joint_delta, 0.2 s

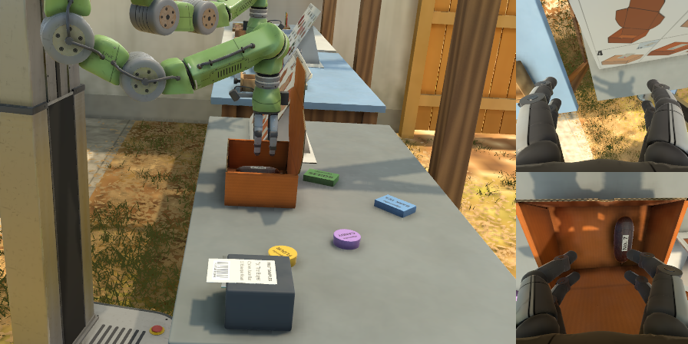R joints -31 -6 54 62 132 137 59, 451 49 924, 0 9 -100, -20 98 9, 72, tips 18 -44 147, 18 44 146, -18 44 146, -18 -44 147. L joints 62 14 59 39 61 -149 88, 318 649 1012, 0 0 -100, 0 -100 0, 126, tips 18 74 147, 18 -74 147, -18 -74 147, -18 74 147. Torso joints 769. Base. Camera 647 -1344 1384, -14 92 -36, 98 17 6

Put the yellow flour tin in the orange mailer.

R560468521509485503434501t500500500i500501500m500501500r500500500 L500501498500499501499500 B500500500
